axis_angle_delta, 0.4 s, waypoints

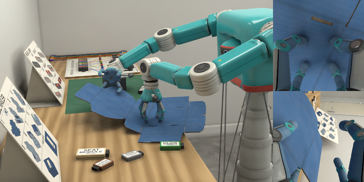R 639 -109 925, 20 97 -13, 68 -4 73, 96, tips 0 -55 123, 54 0 123, 0 54 123, -54 0 124. L 483 102 819, 1 0 -100, 69 72 1, 60, tips 0 37 123, 37 0 123, 0 -37 123, -37 0 123. Base. Camera 713 1724 1372, -10 -96 -26, -99 12 -4

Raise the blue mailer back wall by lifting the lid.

right position: -3.1 -1.9 -1.4; rotation: 0.49 0.69 -0.53 18.2; thumb: 0.0 0.0 0.0; index: 0.0 0.0 0.0; middle: 0.0 0.0 0.0; ring: 0.1 0.0 0.0
left position: -0.1 0.0 -0.4; gripper: 6.0; thumb: 0.0 0.0 0.0; index: 0.0 0.0 0.0; middle: 0.0 0.0 0.0; ring: -0.3 0.0 0.0
base: 0.0 0.0 0.0
